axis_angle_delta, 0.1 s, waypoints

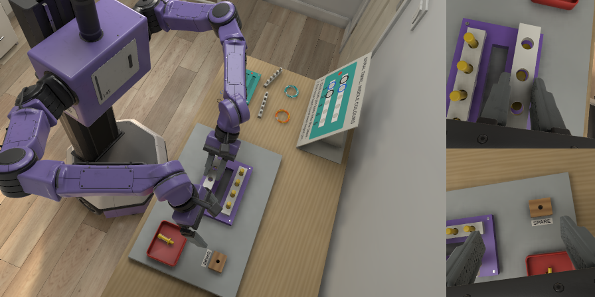R 652 -256 179, 49 12 -86, 24 -97 1, 94. L 567 -91 99, 12 -53 -84, -98 -21 0, 27. Base. Camera 745 -526 1057, -18 47 -86, 83 54 12

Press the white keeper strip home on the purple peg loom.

right position: 0.0 0.0 0.0; rotation: 0.74 0.62 -0.25 0.4
left position: 0.0 0.0 -0.2; rotation: 0.56 0.34 -0.75 0.5; gripper: 1.5
base: 0.0 0.0 0.0
